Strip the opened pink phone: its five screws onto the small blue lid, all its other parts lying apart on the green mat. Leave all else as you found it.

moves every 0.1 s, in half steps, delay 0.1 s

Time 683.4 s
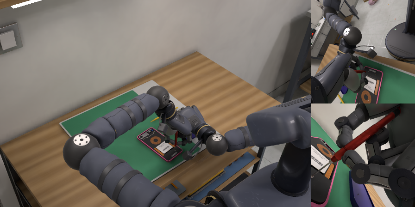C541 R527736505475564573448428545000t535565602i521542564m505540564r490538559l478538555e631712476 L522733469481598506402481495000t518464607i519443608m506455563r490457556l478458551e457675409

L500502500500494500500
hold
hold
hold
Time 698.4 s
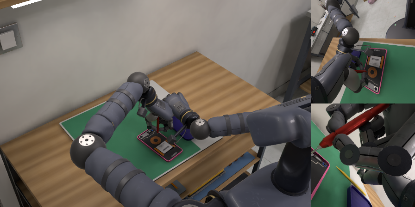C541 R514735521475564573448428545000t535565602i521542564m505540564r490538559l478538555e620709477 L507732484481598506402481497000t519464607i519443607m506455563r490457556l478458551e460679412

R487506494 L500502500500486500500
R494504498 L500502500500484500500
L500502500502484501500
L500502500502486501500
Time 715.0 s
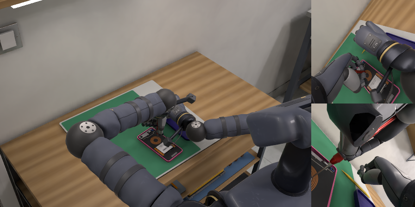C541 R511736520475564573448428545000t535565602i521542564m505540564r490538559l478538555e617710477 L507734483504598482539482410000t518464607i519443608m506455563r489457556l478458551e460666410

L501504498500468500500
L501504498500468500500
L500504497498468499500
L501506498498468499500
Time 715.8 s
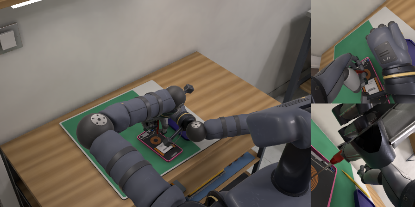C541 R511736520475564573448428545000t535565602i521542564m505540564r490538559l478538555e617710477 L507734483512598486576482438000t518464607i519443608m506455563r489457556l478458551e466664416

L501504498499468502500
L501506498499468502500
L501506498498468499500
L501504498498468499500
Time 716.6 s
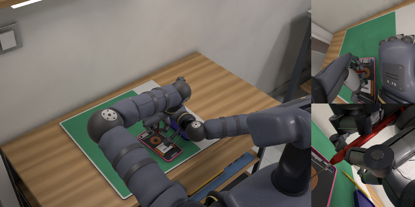C541 R512736520475564573448428545000t535565602i521542564m505540564r490538559l478538555e617710477 L508734483518598493596481480000t518464607i519443608m506455563r489457556l478458551e472665421

L501506498500468500500
L501506498500468500500
L501504498498468499500
L502504501498468499500
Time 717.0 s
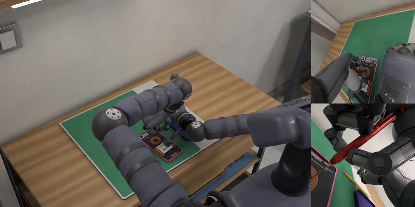C541 R512736520475564573448428545000t535565602i521542564m505540564r490538559l478538555e617710477 L508734483519598498598481503000t519464606i519443608m506455563r489457556l478458551e474666423

L502504501498470499500
L501504498500476500500
L501504498500482500500
hold
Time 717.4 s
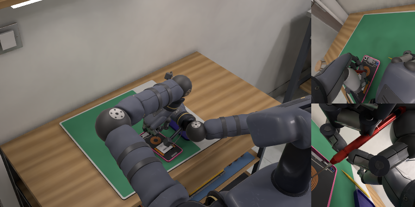C541 R512736520475564573448428545000t535565602i521542564m505540564r490538559l478538555e617710477 L508734483519598501596481523000t519464606i519443608m506455563r489457556l478458551e476668425

hold
hold
hold
L500500500
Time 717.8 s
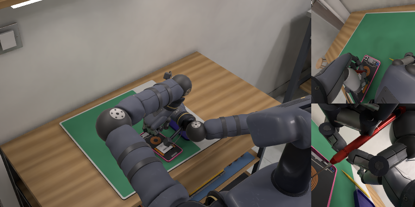C541 R512736520475564573448428545000t535565602i521542564m505540564r490538559l478538555e617710477 L508734483519598502595481525000t519464606i519443608m506455563r489457556l478458551e477668425

L500496500500502500500
L499494502500514500500e498486496
L499494502500530500500
L499494502500552500500
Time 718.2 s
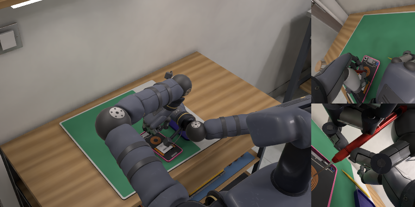C541 R511736520475564573448428545000t535565602i521542564m505540564r490538559l478538555e617710477 L508733483519598500597481518000t519464606i519443608m506455563r489457556l478458551e476667425

L499496502500570500500
L499498502500584500500
L499498502500594500500e461488465
L499498502500598500500
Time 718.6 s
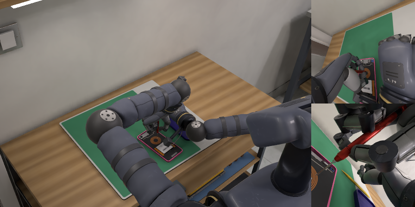C541 R511736520475564573448428545000t535565602i521542564m505540564r490538559l478538555e617710477 L508733483516598490591481464000t519464606i519443608m506455563r489457556l478458551e471665420

L500498500500598500500
L500500500500598500500e459506461
L502500501500598500500t499492496i500506497
L502500501500598500500
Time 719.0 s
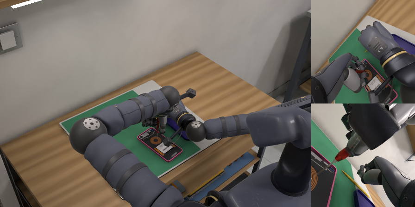C541 R511736520475564573448428545000t535565602i521542564m505540564r490538559l478538555e617710477 L507732483505598481543481412000t519464606i519443608m506455563r489457556l478458551e462665412

L502500501500598500500e471516469
L499500502501596498500
L500500500500594500500
L500500500500594500500
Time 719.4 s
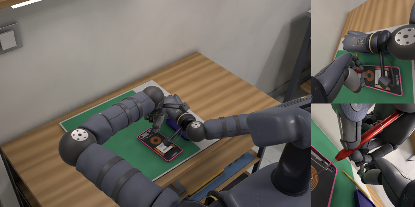C541 R511736520475564573448428545000t535565602i521542564m505540564r490538559l478538555e617710477 L507732483491598483473481406000t518464606i518443608m506455563r489457556l478458551e456668406

L503500500500596500500
L503500500500596500500e508528515
L503502500500596500500
L502502501500590500500
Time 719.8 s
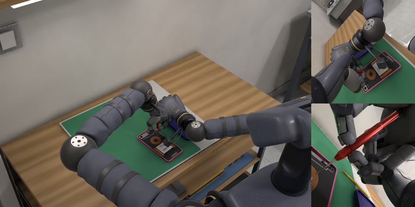C541 R511736520475564573448428545000t535565602i521542564m505540564r490538559l478538555e617710477 L507732484482598493418481446000t518464606i518443608m506455563r489457556l478458551e456675407

L501502498500578500500
L501502498500558500500e521508522
L501502498500538500500
L500502500500520500500
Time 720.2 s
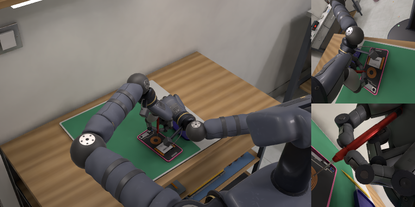C541 R511736520475564573448428545000t535565602i521542564m505540564r490538559l478538555e617710477 L507733484481598502402481494000t518464606i518443608m506455563r489457556l478458551e461679413

L500502500500504500500
L500500500500494500500
L500500500500490500500
L500502500500488500500
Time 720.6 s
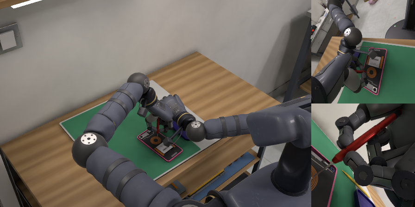C541 R511736520475564573448428545000t535565602i521542564m505540564r490538559l478538555e617710477 L507733484481598503402482496000t518464606i518443608m506455563r489457556l478458551e462680414

L500502500500486500500
L498502499500486500500
L498500499502488501500
L500500500502488501500
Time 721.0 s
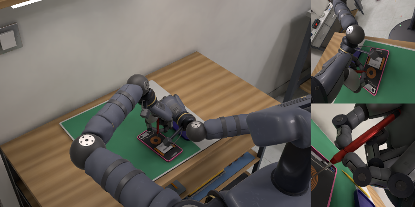C541 R511736520475564573448428545000t535565602i521542564m505540564r490538559l478538555e617710477 L507734484481598501403481487000t518464606i518443608m506455563r489457556l478458551e460680412

L500502500500490500500
L500502500500494500500
hold
hold
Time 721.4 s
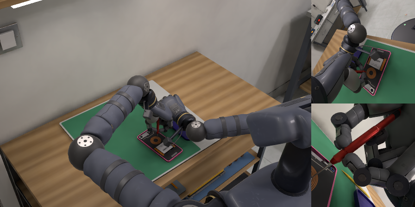C541 R511736520475564573448428545000t535565602i521542564m505540564r490538559l478538555e617710477 L507734484481598500404481481000t518464606i518443608m506455563r489457556l478458551e460679411

L500502500500494500500
L499502502500488500500
L499504502500484500500e495492493
L499504502500478500500
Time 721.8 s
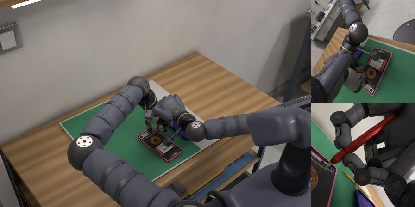C541 R511736520475564573448428545000t535565602i521542564m505540564r490538559l478538555e617710477 L507734484481598499405481475000t518464606i518443608m506455563r489457556l478458551e459679411

L498504499500472500500
L497504500500468500500
L497504500500466500500
L498504499500466500500
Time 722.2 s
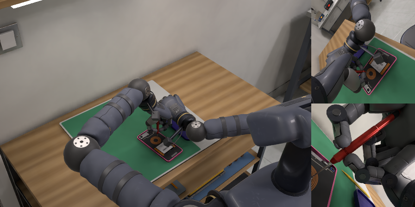C541 R512736520475564573448428545000t535565602i521542564m505540564r490538559l478538555e617710477 L507734484482598495413481455000t518464606i518443608m506455563r489457556l478458551e457677409

L498504499500466500500e492488488
L497504500500466500500
L497504500500466500500
L500504500500466500500
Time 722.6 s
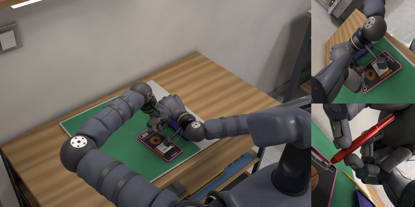C541 R511736520475564573448428545000t535565602i521542564m505540564r490538559l478538555e617710477 L507734484484598491427482435000t518464606i518443608m506455563r489457556l478458551e456675406

L500504500500464500500e500480497
L498504499500464500500
L498504499500466500500
L498504499500466500500
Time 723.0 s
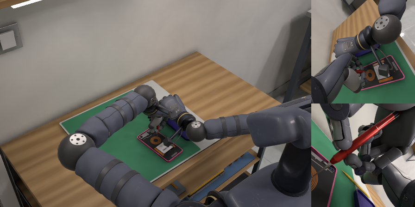C541 R512736520475564573448428545000t535565602i521542564m505540564r490538559l478538555e617710477 L507734483487598487446482418000t518464606i518443608m506455563r489457556l478458551e455671405

L498504499499466502500
L498504499499466502500
L500504500500466500500
L498504499500466500500
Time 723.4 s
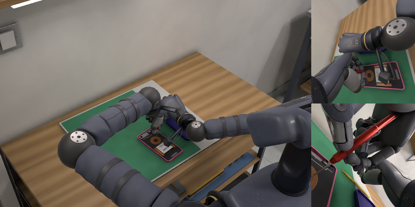C541 R512736520475564573448428545000t535565602i521542564m505540564r490538559l478538555e617710477 L507734483490598484468482407000t518464606i518443608m506455563r489457556l478458551e455669405

L498504499500466500500
L500504500499466502500e508486506
L500504500497472500500
L500504500500482500500t499493496i501507496
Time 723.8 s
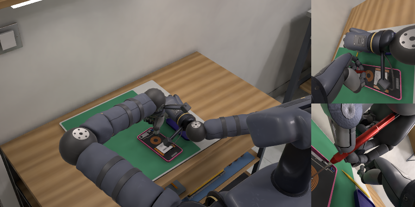C541 R511736520475564573448428545000t535565602i521542564m505540564r490538559l478538555e617710477 L507734483495598482492482402000t518464606i518443608m506455563r489457556l478458551e457667406

L498504499500490500500
hold
hold
hold
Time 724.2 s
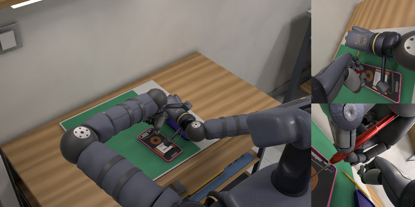C541 R512736520475564573448428545000t535565602i521542564m505540564r490538559l478538555e617710477 L507734483496598482499482402000t518464606i518443608m506455563r489457556l478458551e457667407

hold
L500504500499496502500
L500504500499490502500
L498504499500484500500
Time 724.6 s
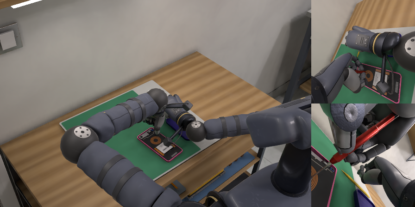C541 R512736520475564573448428545000t535565602i521542564m505540564r490538559l478538555e617710477 L507734483497598481502481402000t517464606i518443608m506455563r489457556l478458551e458667407

L500504497500480500500
L500504497500476500500
L500504500499470502500
L500504500499468502500
